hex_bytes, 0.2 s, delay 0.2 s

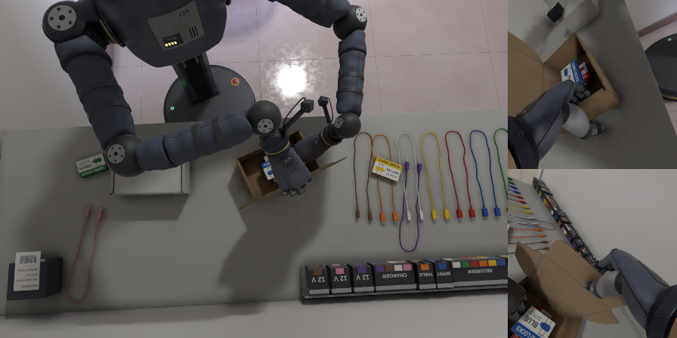R 115 720 71, 10 98 -19, 56 -21 -80, 0, tips 15 38 125, 21 54 126, 4 52 125, -13 50 122, -27 52 110. L 182 959 205, 5 100 2, 90 -6 43, 47, tips 15 -15 124, 21 -76 125, 4 -78 125, -13 -79 122, -27 -81 109. Base. Camera 1778, 1 99 14, 100 -1 0

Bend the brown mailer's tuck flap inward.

80881080A800800800FFF8018147F97FE7E77F78057F37FB8057EA7F68008008008008008008008008007458008008008017F28018017F37F8800800800800800800800800800
